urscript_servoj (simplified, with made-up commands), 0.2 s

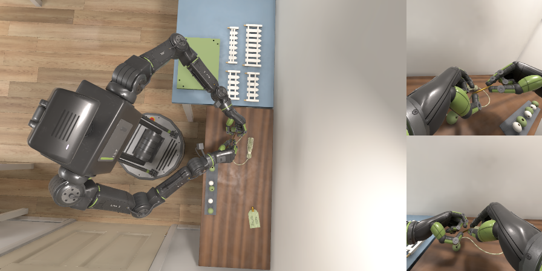R joints 42 2 -67 80 12 -27 75, 496 231 123, 4 76 -64, 91 23 34, 0, tips 16 39 125, 17 55 126, 6 44 67, -10 41 60, -22 40 55. L joints 4 57 -28 94 -15 12 126, 501 265 88, 35 -82 -46, -93 -26 -25, 6, tips 18 -32 106, 18 -62 107, 6 -43 73, -10 -40 65, -21 -39 59. Torso joints 461. Base. Camera 415 82 1263, -5 10 -99, 89 46 0
right: servoj([0.7363, 0.0352, -1.1660, 1.3926, 0.2109, -0.4696, 1.3023])
right: rq_move(255)
right: set_thumb([0.016, 0.039, 0.125])
right: set_index([0.017, 0.055, 0.126])
right: set_middle([0.006, 0.044, 0.067])
right: set_ring([-0.010, 0.041, 0.060])
right: set_little([-0.022, 0.040, 0.055])
left: servoj([0.0658, 0.9942, -0.4924, 1.6445, -0.2563, 0.2026, 2.2005])
left: rq_move(239)
left: set_thumb([0.018, -0.032, 0.106])
left: set_index([0.018, -0.062, 0.107])
left: set_middle([0.006, -0.043, 0.073])
left: set_ring([-0.010, -0.040, 0.065])
left: set_little([-0.021, -0.039, 0.059])
set_torso([0.461])
set_base([0.000, 0.000, 0.0000])

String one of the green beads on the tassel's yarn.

right: set_thumb([0.017, 0.045, 0.123])
right: set_index([0.017, 0.049, 0.124])
right: set_middle([0.006, 0.044, 0.068])
right: set_little([-0.021, 0.040, 0.055])
left: servoj([0.0722, 0.9867, -0.4990, 1.6413, -0.2591, 0.1980, 2.1971])
left: rq_move(242)
left: set_thumb([0.018, -0.033, 0.106])
left: set_index([0.018, -0.060, 0.107])
left: set_ring([-0.009, -0.040, 0.065])
left: set_little([-0.021, -0.039, 0.058])
set_base([0.000, 0.000, 0.0002])
